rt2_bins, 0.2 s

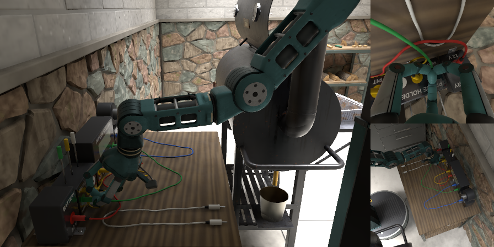R 671 16 920, 64 16 -75, 49 66 56, 0, tips 0 -11 138, 10 6 138, 0 0 132. Base. Camera 492 626 1354, -8 -93 -37, -100 9 -2

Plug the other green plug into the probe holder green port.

0 131 127 130 128 127 128 211 128 128 128 128 128 128 128 128 128 128 128 128
